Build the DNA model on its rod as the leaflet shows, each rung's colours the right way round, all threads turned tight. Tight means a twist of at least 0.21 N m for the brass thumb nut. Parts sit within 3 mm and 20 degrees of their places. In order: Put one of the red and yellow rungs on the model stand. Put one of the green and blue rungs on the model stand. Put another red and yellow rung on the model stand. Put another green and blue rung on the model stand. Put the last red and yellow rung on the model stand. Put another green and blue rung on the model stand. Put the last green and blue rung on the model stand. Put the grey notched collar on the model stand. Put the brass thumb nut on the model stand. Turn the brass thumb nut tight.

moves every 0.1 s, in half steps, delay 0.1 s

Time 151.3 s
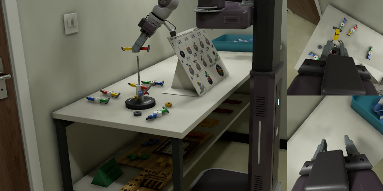C517 R605588876477580555592500539060e617475824 L487575656440579511519500598030e545467667

hold
hold
hold
hold
hold
L498500499
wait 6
L501500503
L502504505501500498500
L504506508499500497500
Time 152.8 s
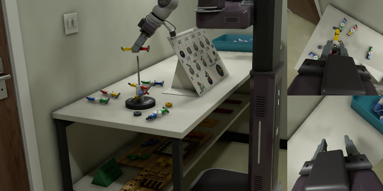C517 R605588876477580555592500539060e617475824 L486575656440579511519500598030e545467667

L503506510499500497500
L503504510
L501506509500500496500
L501506509
L501504509
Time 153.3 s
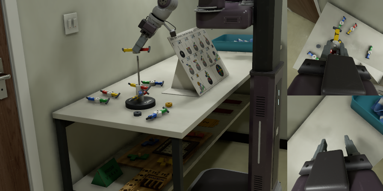C517 R605588876477580555592500539060e617475824 L487577659442581511519500598030e544467668

L504504508501500498500
L503506510499500497500
L501506509499500497500
L502506507e493500502
L502506507501500498500e490500498
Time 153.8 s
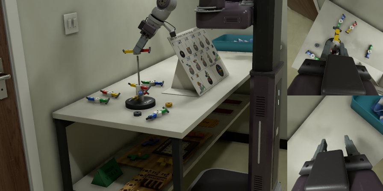C517 R605588876477580555592500539060e617475824 L487578661444582510519501598030e544467669

L500508504e490502498
L500510500e491506496
L501510498e491508495
L501510498e493508495
L501510498e493508497
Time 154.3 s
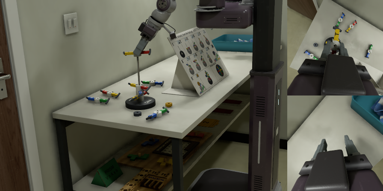C517 R605588876477580555592500539060e617475825 L488581662445583510519500598030e541469668

L500510500e491508496
L498510499e491508496
L498510499e491508496
L498512499e487508495
L496512499e487508495
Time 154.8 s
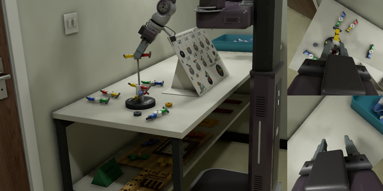C517 R605588876477580555592500539060e617475824 L488584662445583510519500598030e538471667

L496512499e489508496
L496510500e491508496
L496510500e489508496
L496510499500500500500e489508496
L496508499
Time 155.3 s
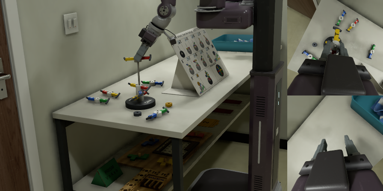C517 R606588875477580555592500539060e617475824 L488587662445583510519500598030e535473666

hold
hold
L498514499500500506500
L500532500502500511500e486538482
L501550498e468550471
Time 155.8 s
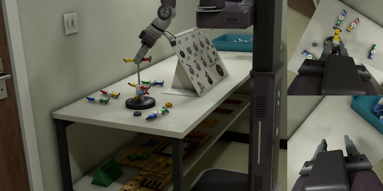C517 R606588876477580555592500539060e617475824 L488590662443581510519501598030e534477664

Re498500499 L501562498e461556473
L500566500
Re499500502 L500564500e465562478
L501554498
L501544498
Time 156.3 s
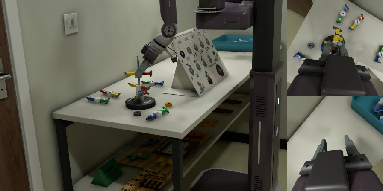C517 R605588875477580555592500539060e617475824 L488606662441580511519500598030e525493657

L500528500
L500518500
hold
L501502498
hold
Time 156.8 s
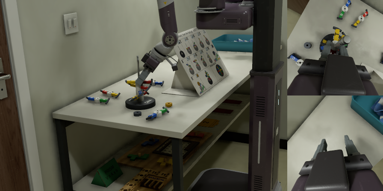C517 R605588876477580555592500539060e617475824 L488612662441580511519500598030e524497657

hold
L500500500500500500500
hold
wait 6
L500500500500500500520
hold
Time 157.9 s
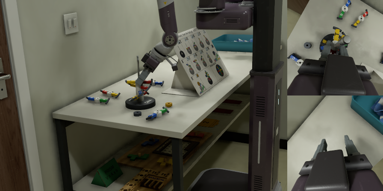C517 R605588876477580555592500539060e617475824 L488612662441580511519501598035e524497657

hold
hold
L503496497
L512482496
L522468493500500500510
L529462492500498500500
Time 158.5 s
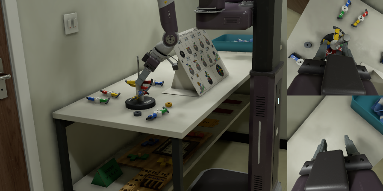C517 R605588876477580555592500539060e617475824 L489610662441580511519501598050e526493656

L533462487502492501500
L537470471504472500500
L537486452504454500500e522486487
L533508442504442500500e506510485
L525526439503438499500e492526488
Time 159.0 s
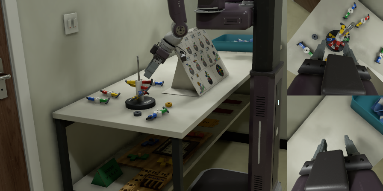C517 R605588876477580555592500539060e617475825 L499603654439580498495498600060e532488653

L522532442501444498500e481532489
L522530448499450497500e478532490
L525532452498452499500
L525538452498452499500
L530546443496448499500
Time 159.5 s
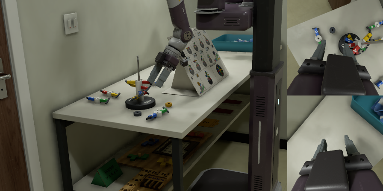C517 R605588875477580555592500539060e617475824 L505611640447580471449497586060e528498651

L533554440494446498500
L521552450496460499500
L509544465497474497500
L500530477
L499518487498494499500
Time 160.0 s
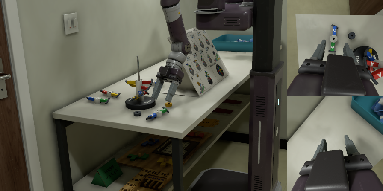C517 R605588875477580555592500539060e617475824 L510624628462580453423500563060e524510649

L498510493
L498508495
hold
hold
hold
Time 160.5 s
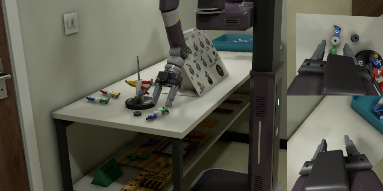C517 R605588875477580555592500539060e617475824 L509626626462579452422500562060e524512649

hold
hold
L495512496
L489526489
L487532484
L487528484
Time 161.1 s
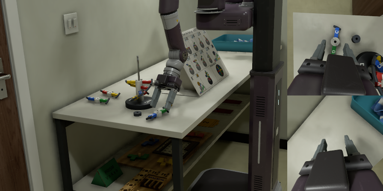C517 R605588876477580555592500539060e617475824 L507631624462579452422500562060e524516648

L490522486
L493516491
L496506494
hold
hold
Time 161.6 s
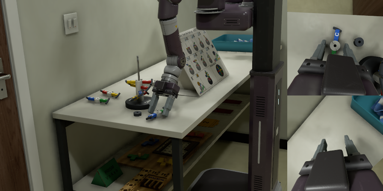C517 R605588875477580555592500539060e617475824 L506634622462579452422500562060e523520647

hold
L500500500502500501460
L500500500502500501460
L500500500500500500460
L500500500500500500490
L500496500500500500490
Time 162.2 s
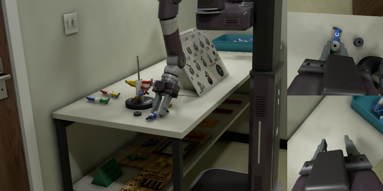C517 R605588875477580555592500539060e617475824 L505634622462580453422500562030e523520647

L500480500500500500490
L497460501498502499500
L490434509498504499500
L483412522501510498500
L476400540501516498500
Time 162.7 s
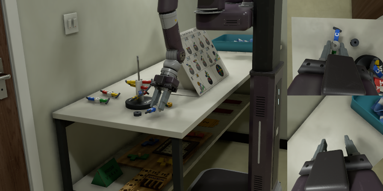C517 R605588875477580555592500539060e617475824 L505626623462579453423501563030e523511648

L469396555501522498500
L465394564503526499500
L466394566503528499500
L470398568500528500500
L471400566500526500500
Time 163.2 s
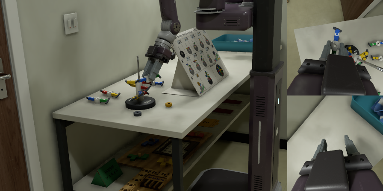C517 R605588876477580555592500539060e617475824 L496596639454581463438501579030e527478664

L476412557502522501500
Re501500498 L482428549501520503500e527436531
L486450537501516503500
L489466528501512503500
L493484523501510503500
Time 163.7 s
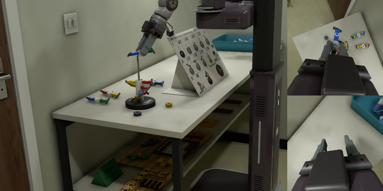C517 R605588876477580555592500539060e617475824 L492577652448580471452501588030e533463672

L497494518502508501500
L498504510
L499508504500502500500
hold
hold
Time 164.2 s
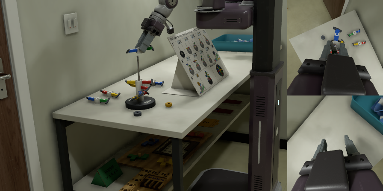C517 R605588876477580555592500539060e617475824 L491577656445580474457500590030e534462674

hold
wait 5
L500500500
L498502506501500498500
L495502509
L495504509501500496500
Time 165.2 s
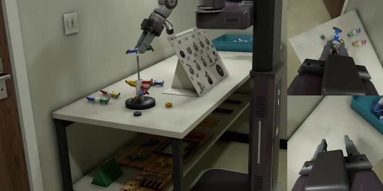C517 R605588876477580555592500539060e617475824 L490577657446580474457500590030e533462675

L496504509
L495502509503500499500
L495502509503500499500
L495504507501500496500
L495504507
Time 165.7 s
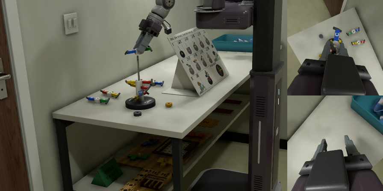C517 R605588876477580555592500539060e617475824 L489578660448582475457500590030e532463676

L495502509501500498500
L496502509501500498500
L497504507
L499506504503500499500
L500510500
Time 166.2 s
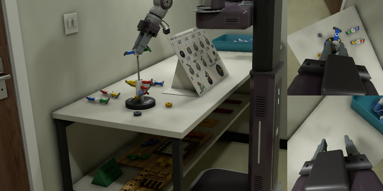C517 R605588876477580555592500539060e617475824 L488579662450583476457500590030e530463678

L501510498
L501510498
L501512498
L501510498
L499510497
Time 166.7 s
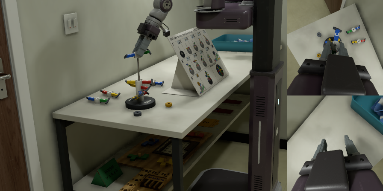C517 R605588876477580555592500539060e617475824 L488582662450583476457500590030e528466677

L499510497
L499510497
L499510497
L498512499
L498510499
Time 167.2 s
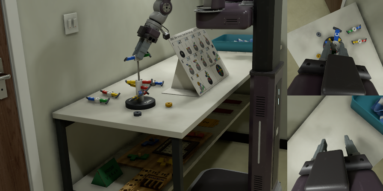C517 R605588876477580555592500539060e617475824 L488585662450583476457500590030e526468677

L499510497
L499512497
hold
hold
hold
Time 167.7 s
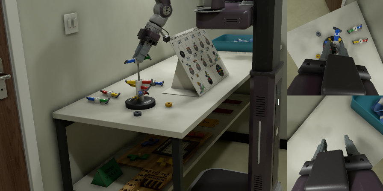C517 R605588876477580555592500539060e617475824 L488588662450583476457500590030e524471677

Re501500498 L500518500496500505500e472522500
L500538500495500509500e459548502
Re500498504 L501556498497500507500
L501564498
L502560501
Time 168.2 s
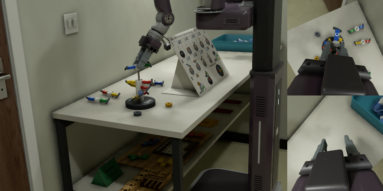C517 R605588876477580555592500539060e617475824 L488598662446580474457500590030e516483677

L502550501
L503534499
L501522498
L501510498
hold
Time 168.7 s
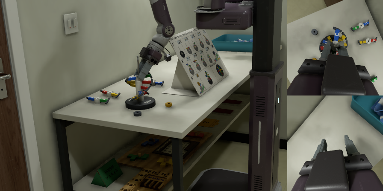C517 R605588876477580555592500539060e617475824 L488607662446580474457500590030e512492676

hold
hold
L503500499500500500520
hold
hold
hold
